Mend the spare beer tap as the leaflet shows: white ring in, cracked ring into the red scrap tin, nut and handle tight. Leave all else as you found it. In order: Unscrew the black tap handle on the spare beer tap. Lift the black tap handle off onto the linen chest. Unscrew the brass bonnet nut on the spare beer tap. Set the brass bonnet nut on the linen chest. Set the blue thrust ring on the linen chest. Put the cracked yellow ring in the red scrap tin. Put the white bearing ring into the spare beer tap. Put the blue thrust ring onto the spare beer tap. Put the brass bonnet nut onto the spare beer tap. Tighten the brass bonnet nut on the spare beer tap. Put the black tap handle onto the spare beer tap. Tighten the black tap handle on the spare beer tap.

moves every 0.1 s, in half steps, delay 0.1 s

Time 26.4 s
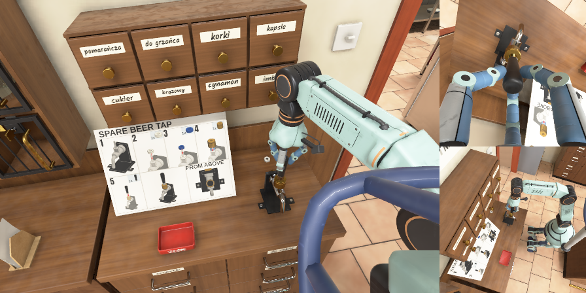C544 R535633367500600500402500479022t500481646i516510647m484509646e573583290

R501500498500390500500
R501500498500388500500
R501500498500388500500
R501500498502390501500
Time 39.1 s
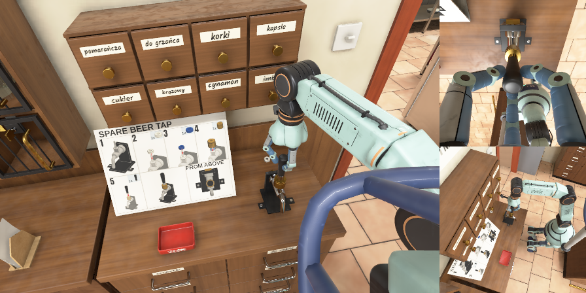C544 R535633367500600500596500472023t500480647i517511647m483509647e573583291

R501498498502388501500t500513494i485489491m515493492
R500498500500390500500t500514494i483488490m517492491
R500496500500388500500t500515493i482487489m517491490
R500496500500388500500
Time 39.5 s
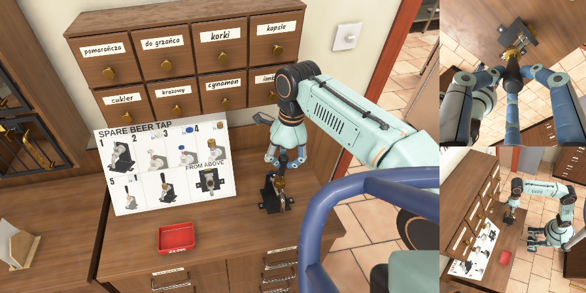C544 R535633367500600500586500551022t500481647i517510647m484509646e573583291

R500496500500390500500
R500496500500390500500
R499496497500388500500
R499496497500388500500
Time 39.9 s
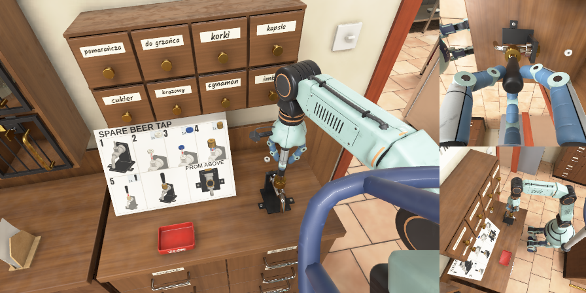C544 R535633367500600500521500598022t500481647i516510647m483509646e573583291

R499496497500388500500
R501494498500388500500
R501494498500388500500
R499494497500390500500i483486489m518492490
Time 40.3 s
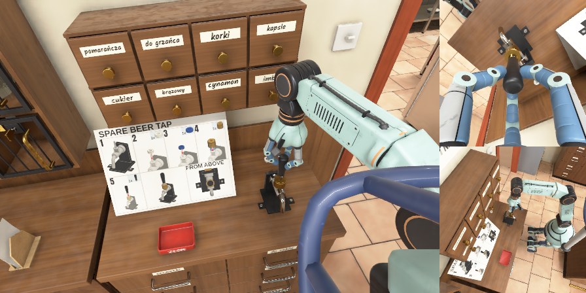C544 R535632367500600500441500581022t500481647i516511647m483509646e573583291

R499494497502390501500
R499494497502388501500
R499494497500388500500
R501494498500388500500
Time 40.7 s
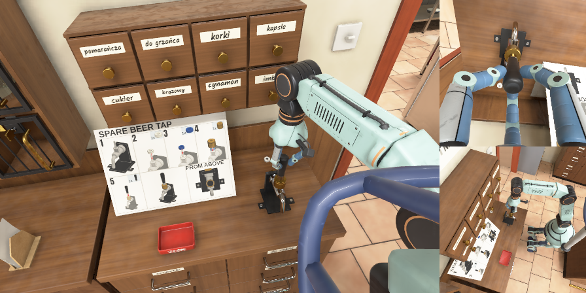C544 R535632367500600500401500511022t500481647i516510647m483509646e573583291

R501494498500390500500
R501492498502388501500
R501492498502388501500
R501492496502390501500
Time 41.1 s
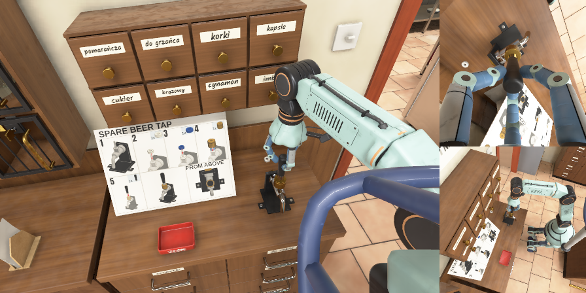C544 R535632367500600500426500433022t500481647i517510647m484509646e573583291

R501492498501388498500
R501492498501388498500
R501492498500396500500
R501492498499436502500i483485489m518492490
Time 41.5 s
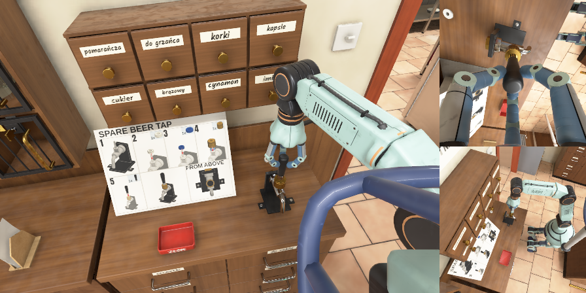C544 R535632367501600500499500400022t500481647i517510647m484509646e573583291

R501492498500476500500
R501492498502496501500
hold
R503492499500500500500
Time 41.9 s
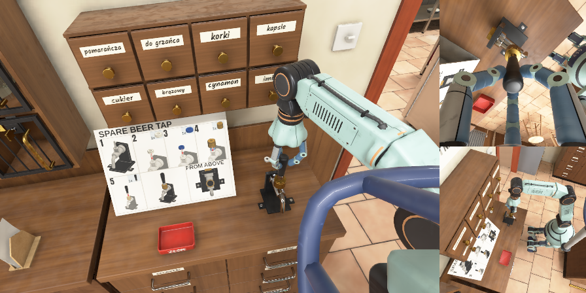C544 R535632367500600500528500404022t500481647i517509647m484509646e573583291

hold
hold
R503494499500502500500t500511495i486489492m513494493
R501494498500504500500t500504499i495496498m505498498
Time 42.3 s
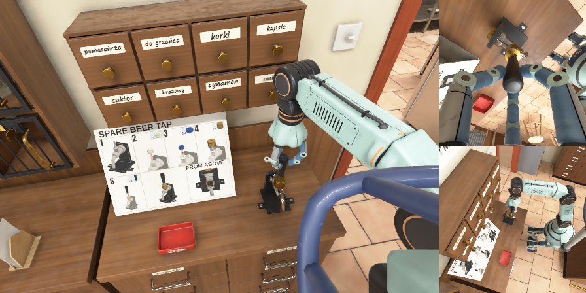C544 R535632367500600500528500404022t500481647i517509647m484509646e573583291

R501496498500510500500t500499500i501501500m499501500
R503496499500522500500t500497500i503502500m497502500
R502498501500558500500t500496499i504503499m495502500
R500502500500592500500t500496499i504503499m495503500
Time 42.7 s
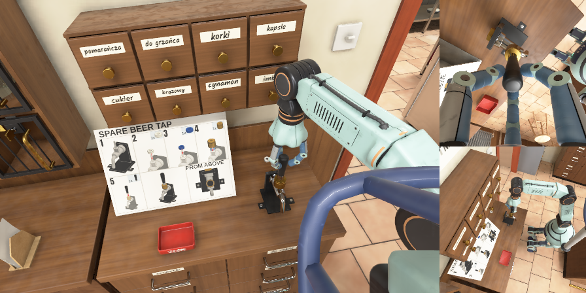C544 R535632367500600500519500402026t500478648i519510647m483511647e573583291

R500504500500608500500m497502500
R500502500500612500500i501501500m498501500
R500502500498612499500
R500502500498610499500
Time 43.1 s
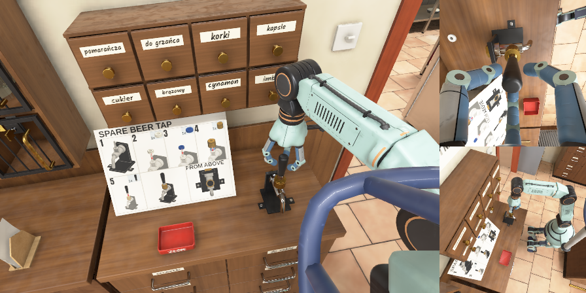C544 R535632367500600501447501415035t500474647i523513646m478513646e573583291

R500502500500610500500
R500500500500604500500
R500500500500566500500
R500502500500524500500
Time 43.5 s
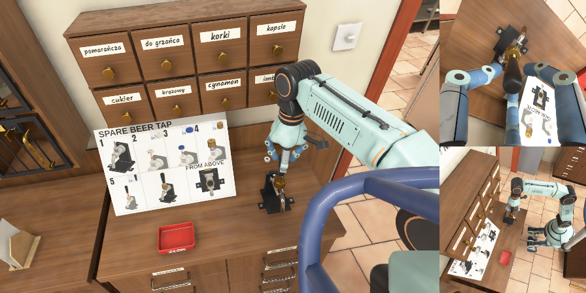C544 R535632367500600500402500480035t500474647i522513647m478513646e573583291

hold
hold
R500500500500496500500t500505500i495498500m504498500
hold
